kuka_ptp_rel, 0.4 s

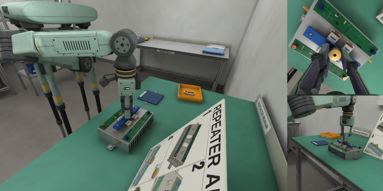R joints 61 114 -83 95 -65 94 167, 724 -85 94, 0 0 -100, 76 -65 0, 24. Torso joints 580. Base. Camera 1020 -356 410, -54 66 -52, 76 64 3

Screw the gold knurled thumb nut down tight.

PTP_REL {A1 -0.06, A2 -0.08, A3 -0.05, A4 -0.08, A5 -0.06, A6 0.06, A7 -0.19}
GRIP(38.6)
